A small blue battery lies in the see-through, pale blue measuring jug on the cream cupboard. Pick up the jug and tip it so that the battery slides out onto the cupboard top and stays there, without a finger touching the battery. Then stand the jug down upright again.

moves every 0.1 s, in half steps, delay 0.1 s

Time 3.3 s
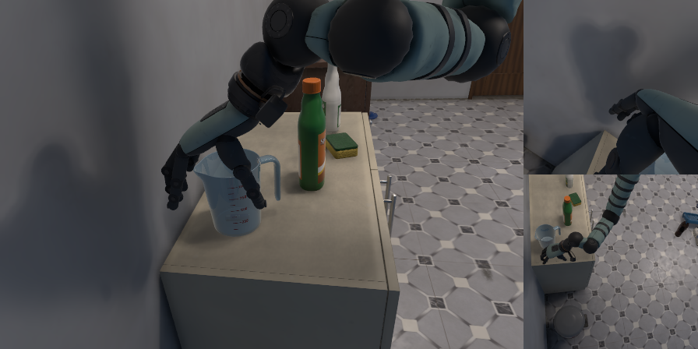C530 R479567355500600500402500518096t515488623i526605624m505606625r484606622l460602603e567529382

hold
B500497502
B499491508
B498482517
B498472525
B498464533
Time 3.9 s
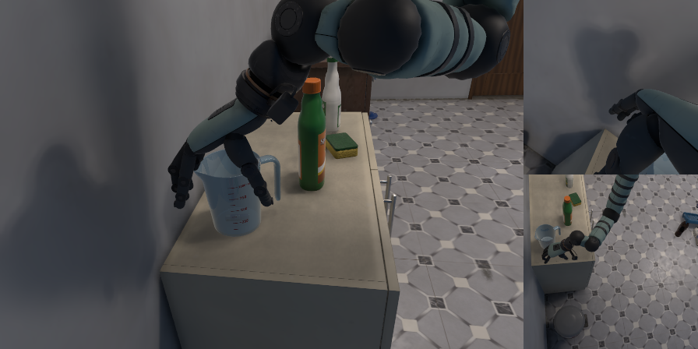C530 R483567356500600500401500515096t515488623i526605624m505606625r484606622l460602603e569529385

B497456540
B497449546
B497444551
B497439555
B497435559
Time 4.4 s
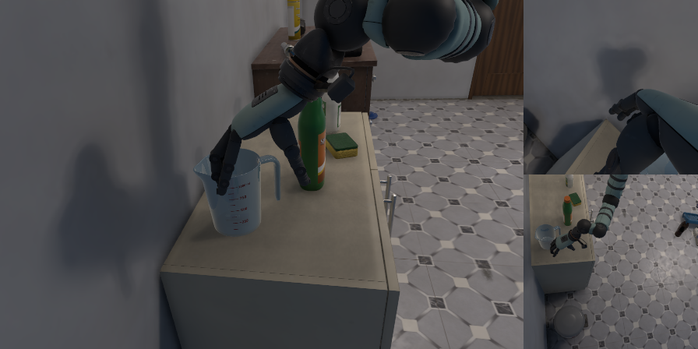C530 R497567366500600500400500498096t515488623i526605624m505606625r484606622l460602603e576529407

B497433561
B498432562
B498432562
B497434560
B497437558
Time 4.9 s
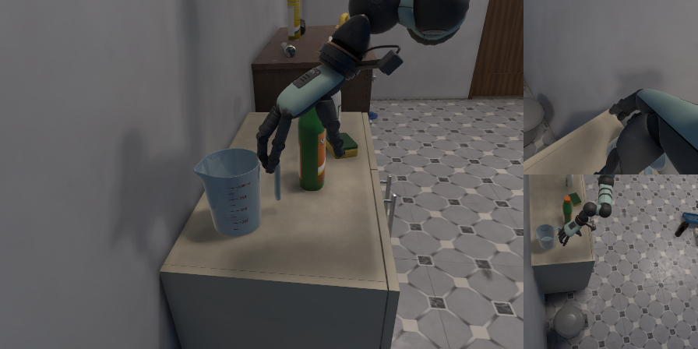C530 R513567383500600500403500474096t515488623i526605624m505606625r484606622l460602603e581529441

B497440555
B498445550
B498451545
B497458539
B497466531
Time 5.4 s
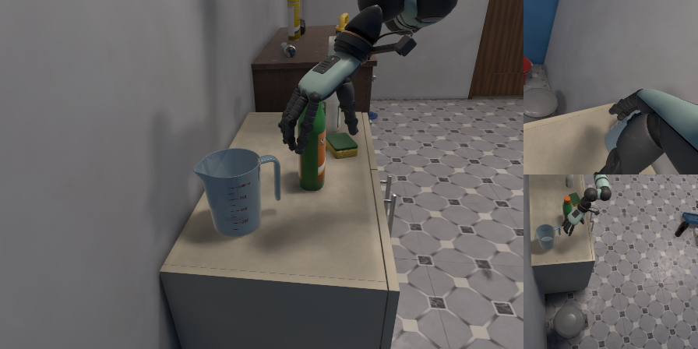C530 R523567399500600500410500456096t515488623i526605624m505606625r484606622l460602603e578529471

B498474523
B499483516
B499492508
hold
hold
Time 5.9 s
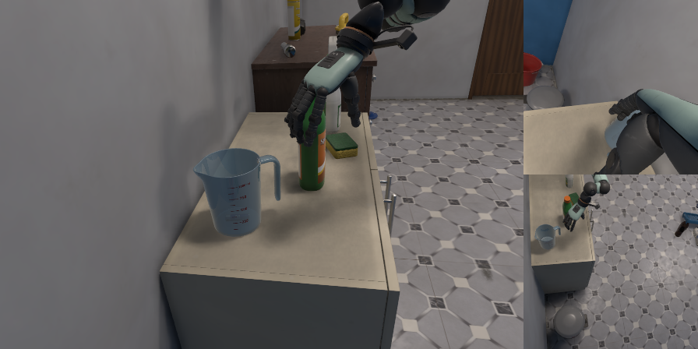C530 R526567405500600500413500450096t515488623i526605624m505606625r484606622l460602603e576529483

hold
hold
R496498499502496502500t500501500i500499500m500499500r500499500
R489494495505492505500t500504501i500496501m500496500r500496500l501497502
R481490492510488513500i500495501m500495500r500495500
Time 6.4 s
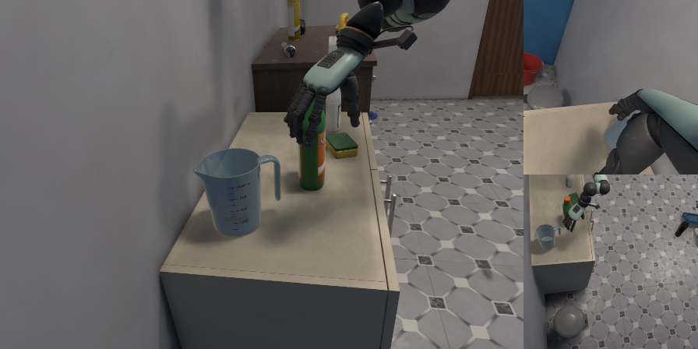C530 R526566405499600501414500448096t515489623i526604625m505606625r484606622l460602603e576529482

R474488489514482516500t500506501i499493501m500494500r501494500l501496502
R470486488516480518500t500507501m500495500r500495500l501495502
R466482488517478520500t500508500i499494500m500494500r501494500l501497502
R466480488519478522500t500505500m500495500l501496502
R464480488519478522500t500504500i500496500m500494500r501494500l501494503
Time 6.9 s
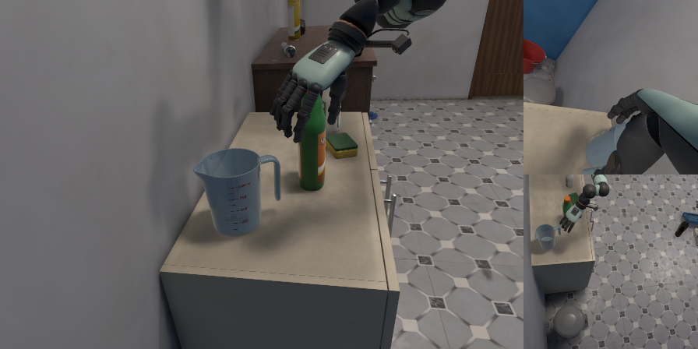C530 R517562402481597513426495433082t515499625i525595626m505597625r485597622l462596606e574527478

R464478486521478520500t500505500i500496500m500493500r501493500l501493503
R464478488521478520500t500507500i500495500m500494500l502492502
R464472484521478520500t500509500i499493500m500493500r501493500l502493501
R464474488523480519500t500510500i499491500m500494500r501494500l501493500
R462470487521480520500t500510500i499489500m500492500r501492500
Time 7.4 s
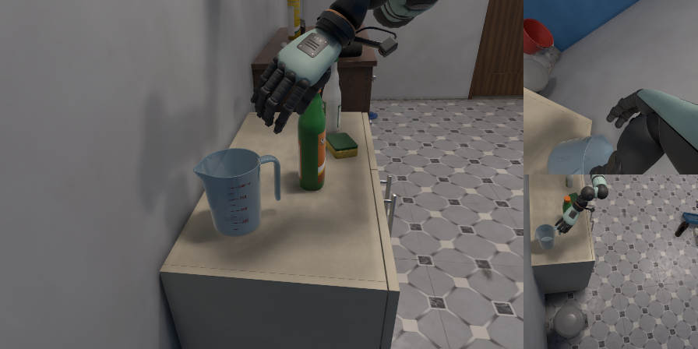C530 R506555399459588526442497418065t515508625i524587626m505588625r486587622l464584610e572525471

R462472489523480519500t500504500i499490500m500491500l501495500
R460468487523480519500t500504500i500496500m500490500r501493500l501495500
R458466485522478517500t500503500i500496500m500495500l501495500
R456462487524478515500i500496500m500495500r500495500l501496500
R454458486524480513500t500504500r500495500l501497500
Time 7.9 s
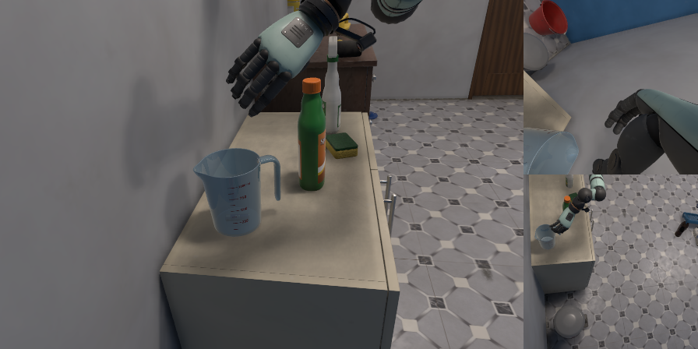C530 R494546396439572533460508409045t515516625i523576626m505576625r486578622l466577609e569521465

R449454482523478507500t499500500m500499500
R450456484521478503500t500506499i500496499m500498499r500498500
R462468489514484502500t500501500i500500499m500499500
R481484494508492503500t500503500i500499500
R492494499504496503500t500500501i500502500
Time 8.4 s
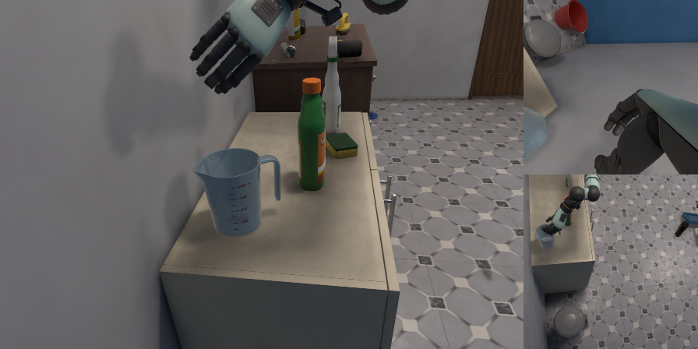C530 R482535392429562534475523406037t515520624i523572625m505573625r487574622l466574609e562515456

hold
Ri500501500m500501500
Rt500500499
hold
R500506500e500506498
R500518500e500518498
R500532500e500532498
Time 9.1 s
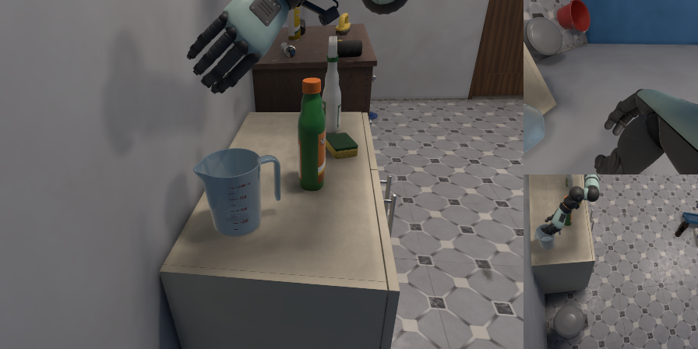C530 R481535392428561534476524406038t515521624i523573625m505574625r487574622l466574609e561515456

R500542500e500540500
R500552500e500544504
R500550500e500544504
R500544500e500542500
R500540500e500540498
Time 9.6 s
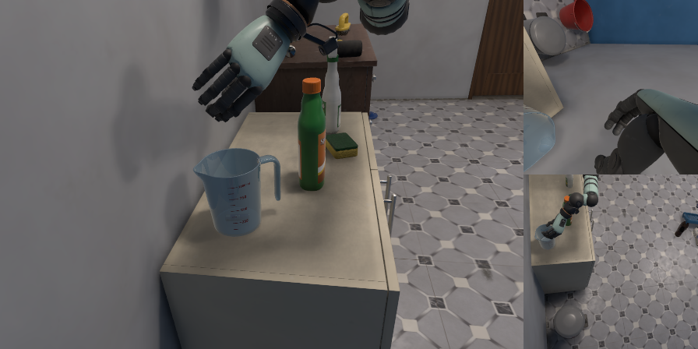C530 R481547392428561534476524406038t515520624i523573625m505574625r487574622l466574609e561526457

R500540500e500540498
R500542500e500540500
R500542500e500540500
R500540500e500540500
R500538500e500540498
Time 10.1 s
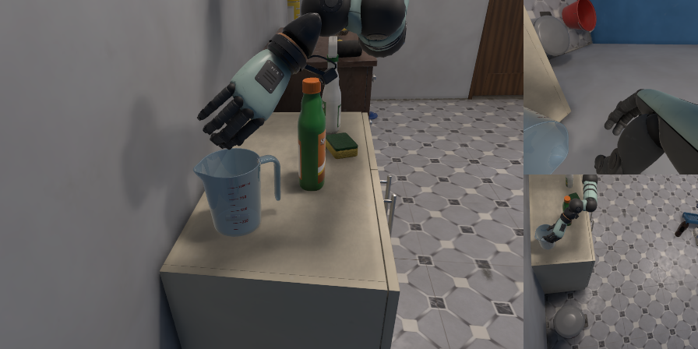C530 R481558392428561534476524406038t515520624i523573625m505574625r487574622l466574609e561538457

R500540500e500540498
R500538500e500540498
R500532500e499536494
R500518500e499526492
hold
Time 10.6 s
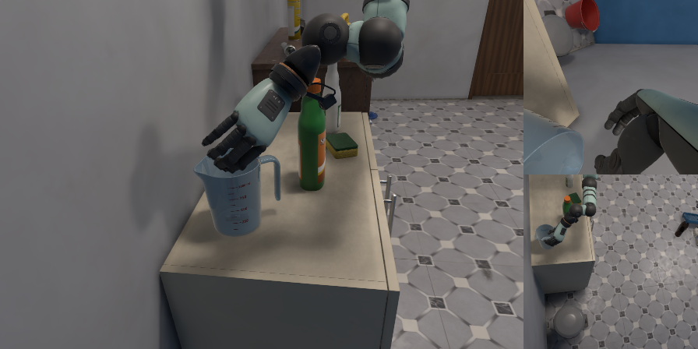C530 R481569392428561534476524406038t515520624i523573625m505574625r487574622l466574609e561549456

hold
hold
hold
hold
R499512504
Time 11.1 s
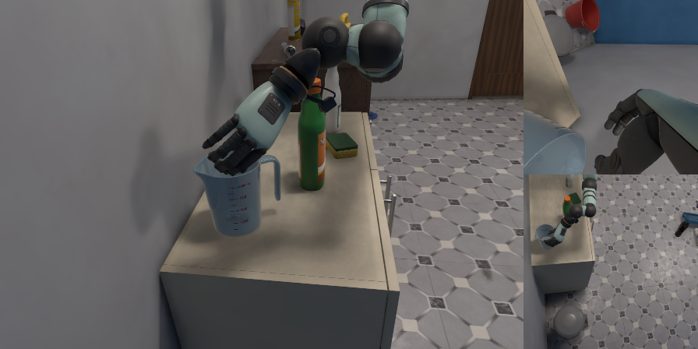C530 R481569392428561534476524406038t515520624i523573625m505574625r487574622l466574609e561550456

R495526509500496500500
R492544513500492500500
R490556515500490500500t500501500i500499500m500498500r500498500l500498500
R492558513500492498500t500504500i500496500m500496500r500496500l501496500
R493552507t500506499m500498499r500495500l501495500
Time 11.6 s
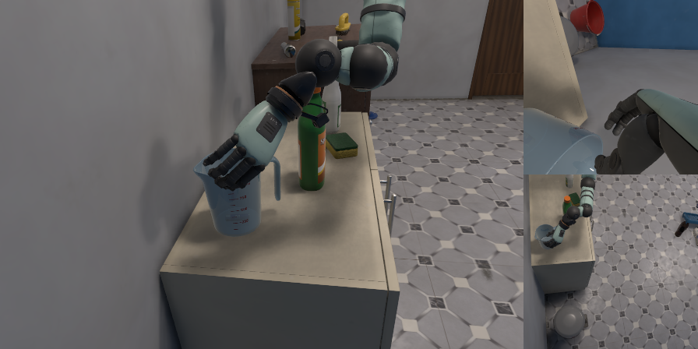C530 R479580395427561530481524405037t515521624i523573625m505573625r487573622l466573609e561555463

R494540503t500500501i500499500m500499500r500499500l500499500
R496530502t500501501i500498500m500497500r500497500l500498500
R498516502t500502501i500495500m500496501r500495500l501495500
Rt500505500m500495500l501495500
R500500500t500506500i500495500m500495500r500495500l501495500
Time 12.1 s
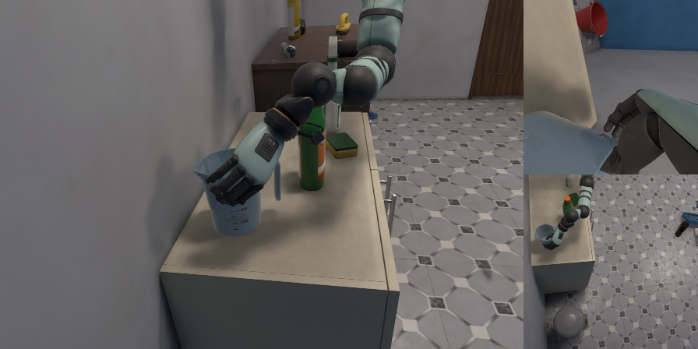C530 R478588395427561529482524405028t515525625i522567625m505568625r487566622l468568609e562557468

Rt500505500i500495500m500495500r500495500l501495500
Rt500505500i500495500m500495500r500495500l501495500
Rt500505500i500495500m500495500r500495500l501495500
Rt500505500i500495500m500495500r500494500l501495500
Rt500505500i500495500m500495500r500495500l501495500
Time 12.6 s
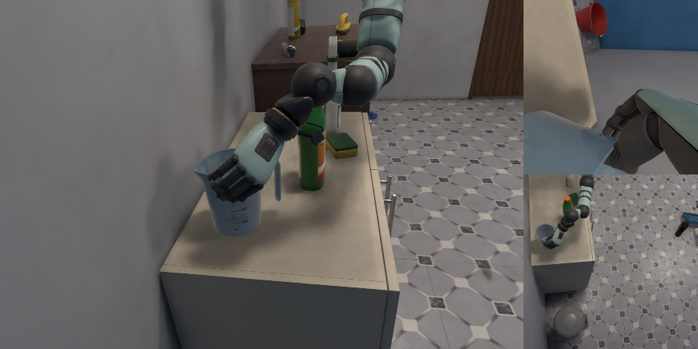C530 R478588395427562529482524405013t515532625i522560625m505561625r488559622l469560609e562557469

Rt500501500i500495500m500495500r501494500l501495500
Ri500499500m500495500r500494500l501494500
Rm500495500
Rt500505499i500496499m500499500l501496500
Rt502516495i499490497m500497498r500498500
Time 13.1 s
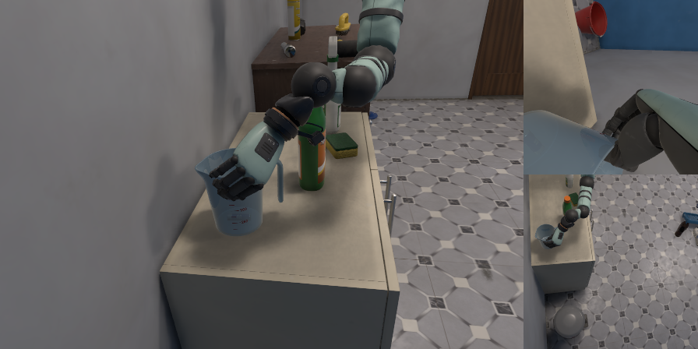C530 R478588395427562529482524405006t515534625i521557626m505554626r489551622l471553610e562557469

Rt502518494i499490497
Rt502513495i499491497
Rt501513495i499490496m500498499
Rt502516494i499488495m500497498
Rt502519492i499486494m500496498
R500498500
R502486498498500500500t503522490i499485493m500495497
R503470492494498501500t503525488i499483492m500494497
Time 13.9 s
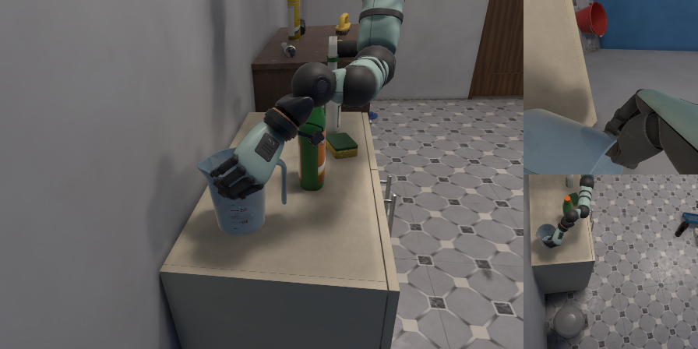C530 R478588395427562529482524405000t515541623i521554625m505552624r489549622l471551610e562558469

R509448479486496498500t504528486i498481491
R518432469477494495500i498480490
R522422467471492494500t504528486i498479490m500493497r500499500l500498500
R522424469467492494500
R521424475467492492500
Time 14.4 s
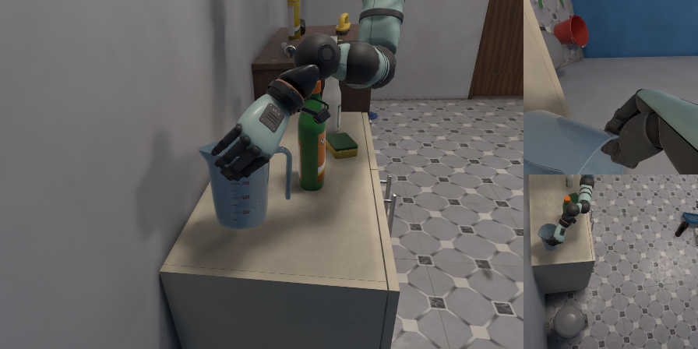C530 R482573389428567515487508401000t515542623i521554625m505552624r489549622l471551610e562558469

R524424479467492490500
R522424485467492490500
R521426493468494490500
R520432501470496490500
R517442506472496489500
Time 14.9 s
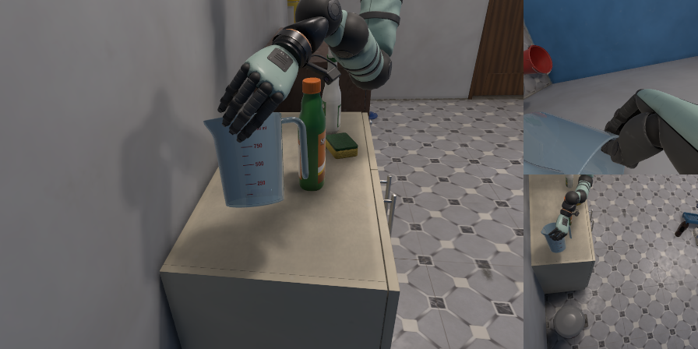C530 R489553383434574487493477403000t515542623i521554625m505552624r489549622l472549610e561560475

R511454511476498487500
R504464514480500486500
R500478516484500486500
R497490521486502484500
R489506522488502481500
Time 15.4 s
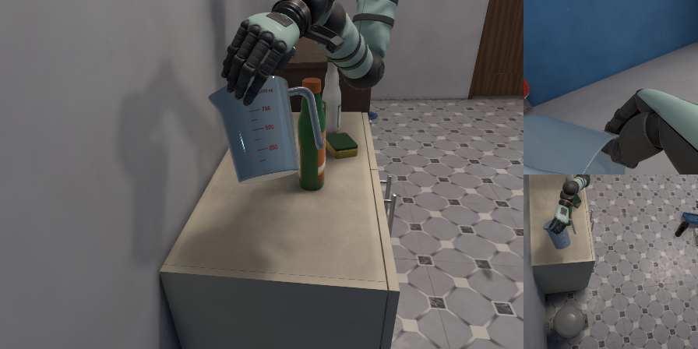C530 R492541385442576471490458410000t515541623i521554625m505552624r489549622l472549610e558561480

R484520520489502477500t504528486m500492496r500495497
R478540521493502473500
R476554521496502470500
R480568521498500466500
R486576520499498464500
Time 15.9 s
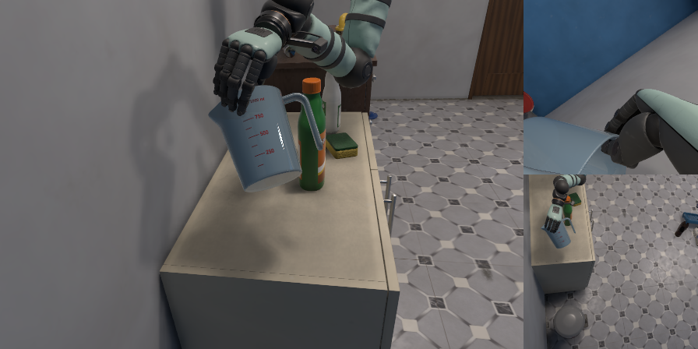C530 R487549392459585465478454414000t515541623i521553625m505551624r489547621l472549610e552561486

R494578519501498464500
R502578516501496464500
R512576513501494464500
R518572512501494464500
R525564509500494466500
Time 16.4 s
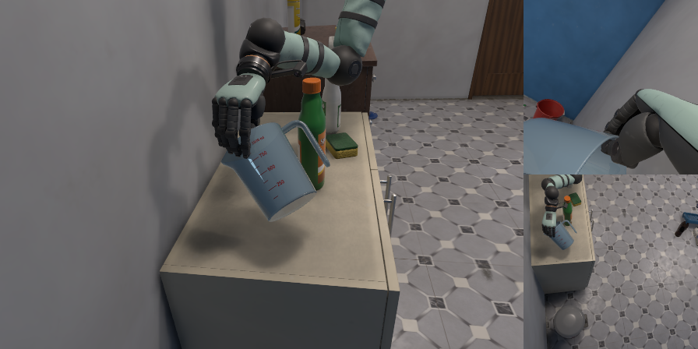C530 R488571396491593465466464413000t515541623i521553625m505551624r489547621l472549610e547560489

R529558506500494468500
R525542505501496476500
R514524502500498486500
R508510501501498492500
Ri498480490r500498499
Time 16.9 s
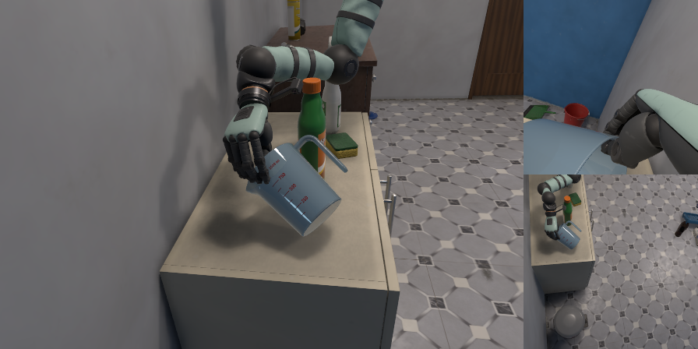C530 R495585398515592465462473412000t515541623i521553625m505551624r489547621l472549610e546560490

hold
R500500500
hold
hold
R500500498
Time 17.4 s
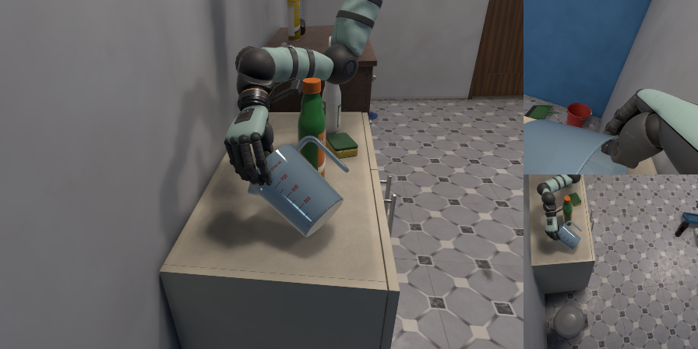C530 R496585398517592465463474411000t515541623i521553625m505551624r489548621l472549610e545560490

hold
hold
hold
R500502498500500496500
R501506496497502492500
R501514494498506482500
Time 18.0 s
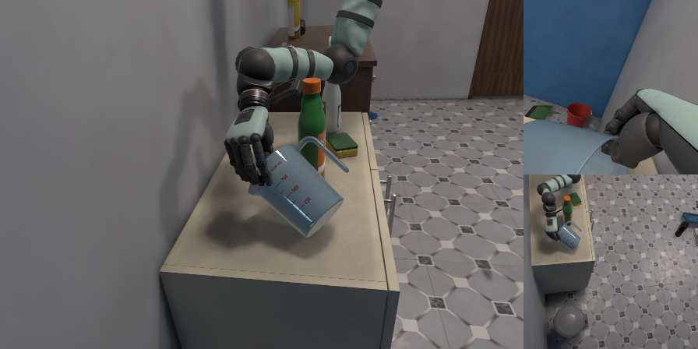C530 R496586398518592465462474411000t515541623i521553625m505551624r489548621l472549610e545560490

R503524494500510472500
R503528492502510468500
R505532491502510466500
R505536491501508464500
R507538493499506464500
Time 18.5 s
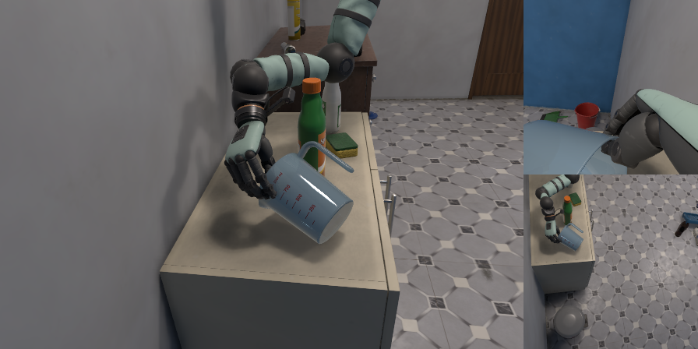C530 R498592396537585463450485415000t515541623i521553625m505551624r489548621l472549610e542558489

R507532493498506466500
R511528495494504470500
R511514493487502477500
R513502492482502482500
R511496493482502486500
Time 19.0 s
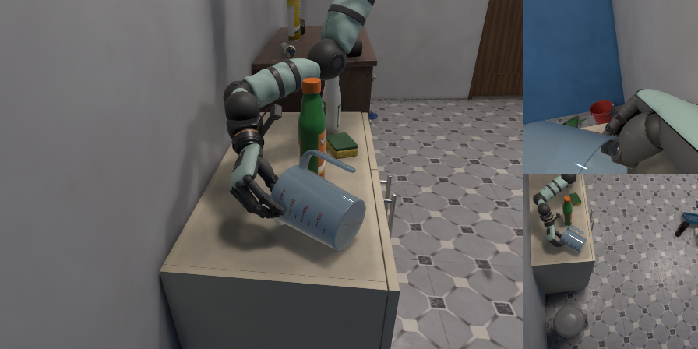C530 R501600393558569457444496417000t514541623i521553625m505551624r489548621l472549610e537555487

R509496493487500490500
R507498493491500491500
R505498493491502493500
R505498495491502493500
R505498495491500493500
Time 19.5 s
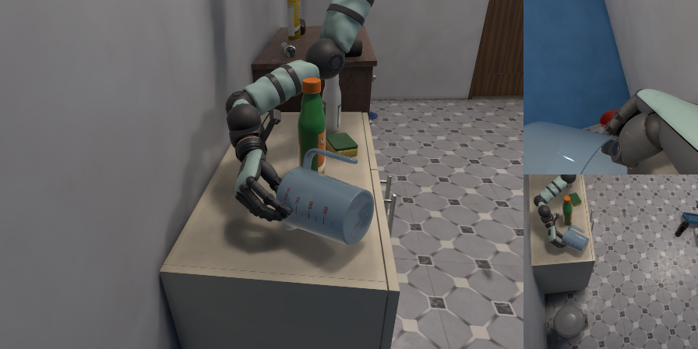C530 R504599391563558448442491419000t514541623i521553625m505551624r489548621l472549610e536555487

R505498493491500493500
R505498495493500493500
R505500495493500495500
R503500496491502495500
R505498495491502493500
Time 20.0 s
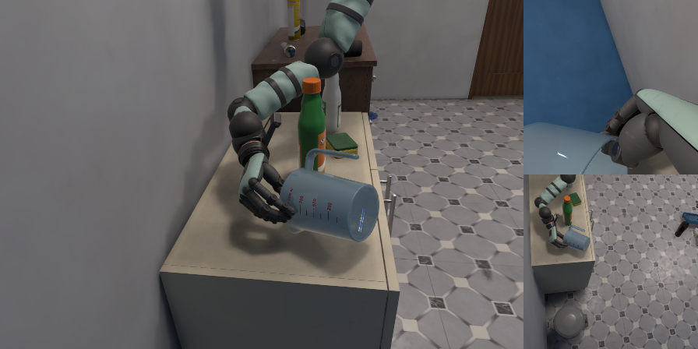C530 R505598390566550444442487420000t514541623i521553625m505551624r489548621l472549610e535554487

R508498497491502493500
R505498495489502495500
R505498495490502497500t506528486i498480490m500492496
R504496498490502497500
R504496498492502497500
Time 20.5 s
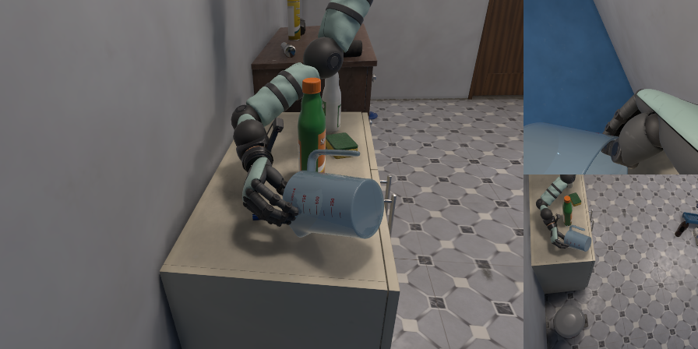C530 R507597388567542439440482422000t514541623i521552625m505551624r489549621l472549610e535554486

hold
hold
hold
hold
hold
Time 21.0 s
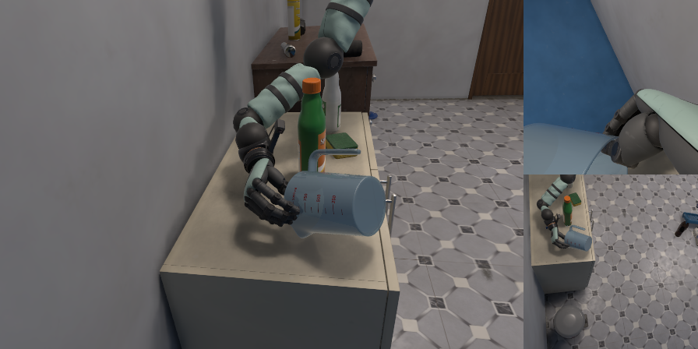C530 R507597388567539436439480424000t515540623i521552625m505551624r489549621l472549610e535554486

hold
hold
hold
hold
hold
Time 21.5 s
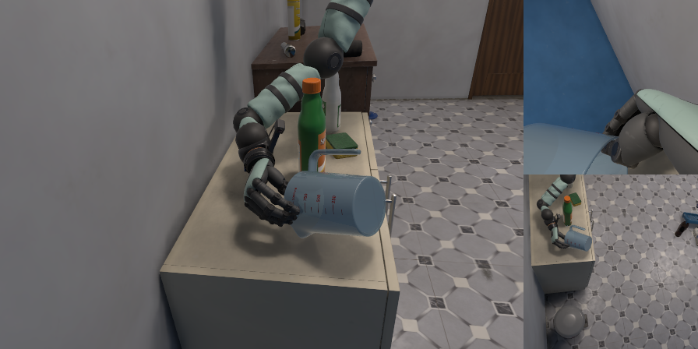C530 R507597388567539436439480423000t515540623i521552625m505551624r489549621l472549610e535554486

hold
hold
hold
hold
hold
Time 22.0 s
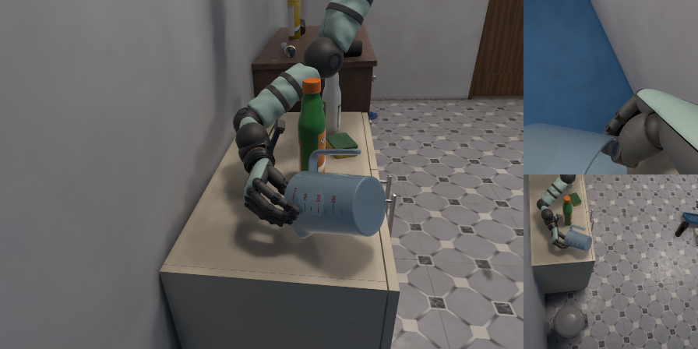C530 R507597388567539436439480423000t515540623i521552625m505551624r489549621l472549610e535554486

hold
hold
hold
hold
hold
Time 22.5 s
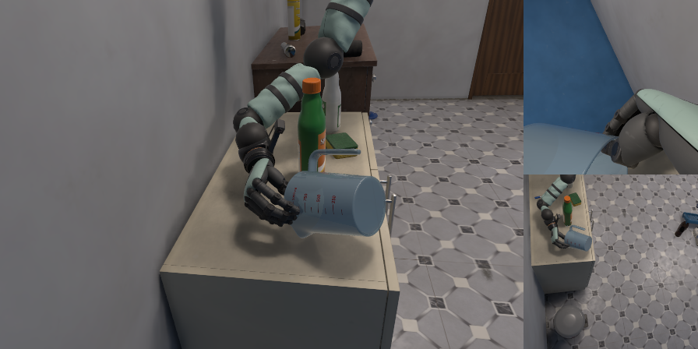C530 R507597388567539436439480423000t515540623i521552625m505551624r489549621l472549610e535554486

hold
hold
hold
hold
hold
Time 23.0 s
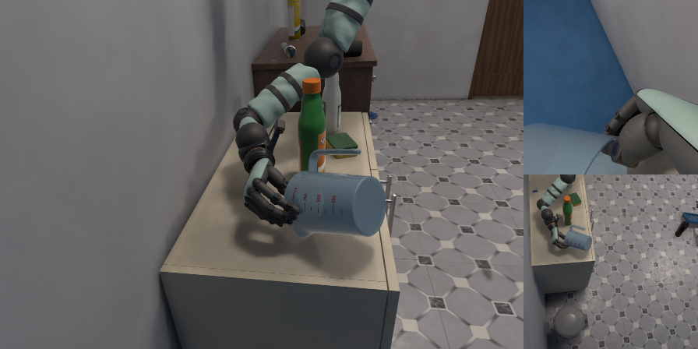C530 R507597388567539436439480423000t515540623i521552625m505551624r489549621l472549610e535554486

hold
hold
hold
hold
hold
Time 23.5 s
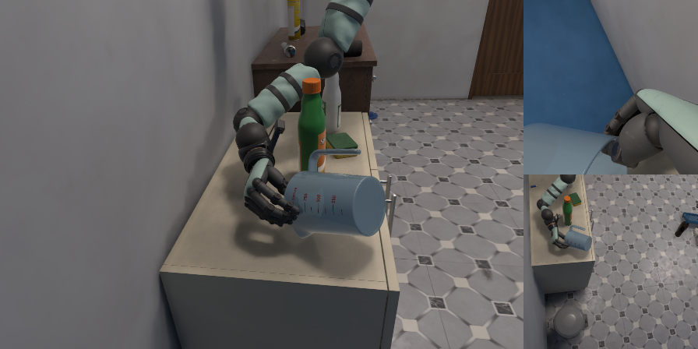C530 R507597388567539436439480423000t515540623i521552625m505551624r489549621l472549610e535554486

hold
hold
hold
hold
hold
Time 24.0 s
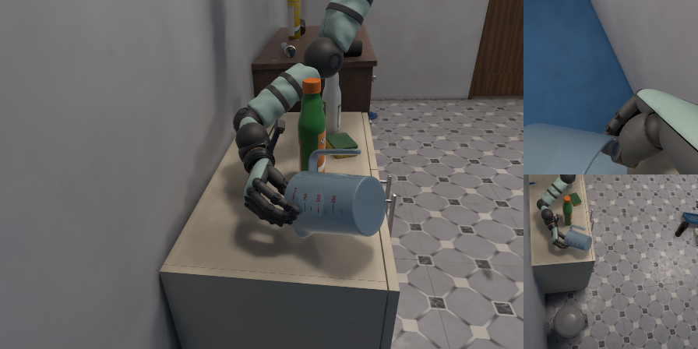C530 R507597388567539436439480423000t515540623i521552625m505551624r489549621l472549610e535554486

hold
hold
hold
hold
hold
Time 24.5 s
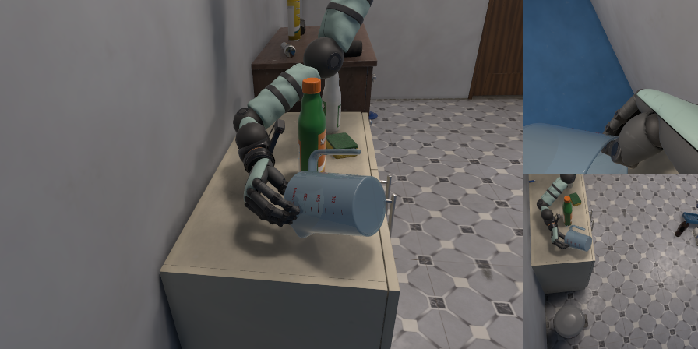C530 R507597388567539436439480423000t515540623i521552625m505551624r489549621l472549610e535554486

Rt507527487
hold
hold
R497498492502496502500
R496494480505494507500
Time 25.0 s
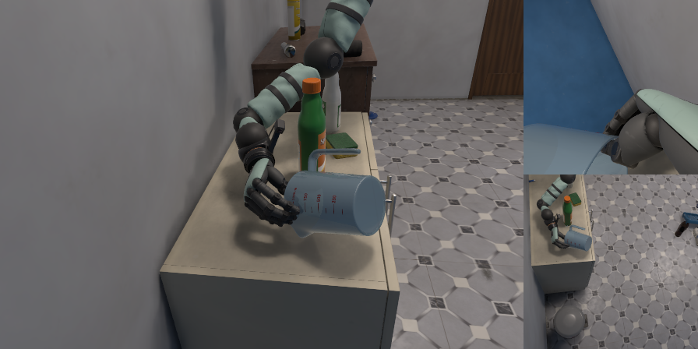C530 R507597388567539436439480423000t515540624i521552625m505551624r489549621l472549610e535554486

R491484463510488513500
R492482453516484518500
R487476443519482522500
R489474445519480524500
R491472445519482526500
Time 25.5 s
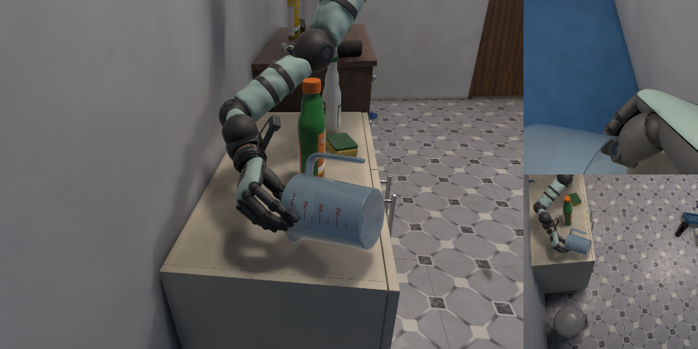C530 R505594378567555450451481415000t515540624i521552625m505551624r489548621l472549610e527546477

R493470446519482526500
R498470450517482526500
R496466450518484528500
R498468454518484528500
R498466454516484528500
